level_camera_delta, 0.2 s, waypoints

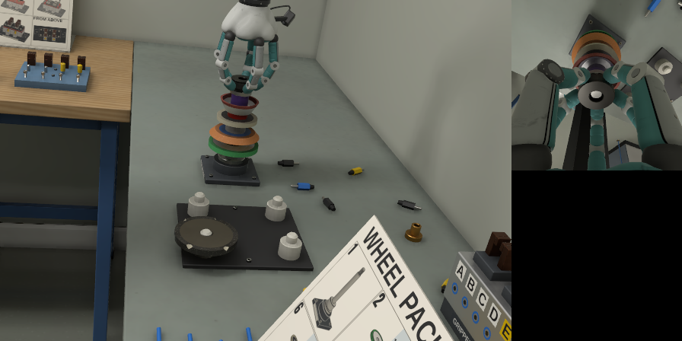R 28 367 1139, 0 100 0, -21 0 -98, 36, tips 0 -26 146, 25 -8 146, 15 21 146, -15 22 146, -25 -9 146. Base. Camera 1384, 6 43 90, 99 -14 0

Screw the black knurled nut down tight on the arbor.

R499499499500547500496t500500500i501501500r500501500 B500500500
